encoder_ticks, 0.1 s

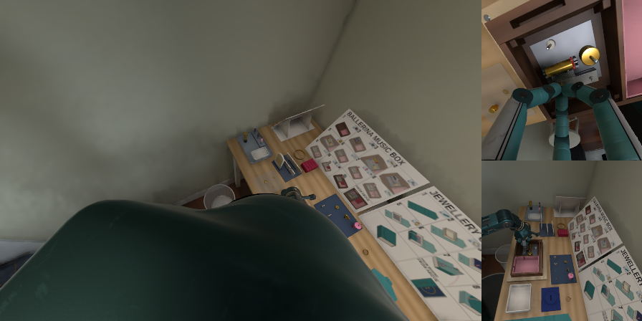R joints 22 -15 120 16 -69 156, 342 -74 830, -1 0 -100, -100 -3 1, 3, tips 0 -10 153, 7 4 151, -9 5 152. Torso joints 730. Base. Camera 88 29 1607, 43 22 -88, 45 -89 0
2293,1878,3415,2227,1266,3823,3,0,-10,153,7,4,151,-9,5,152,730,0,0,2048

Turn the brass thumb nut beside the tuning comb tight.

2320,1885,3411,2298,1228,3711,5,0,-10,153,11,6,154,-9,5,153,730,0,0,2048
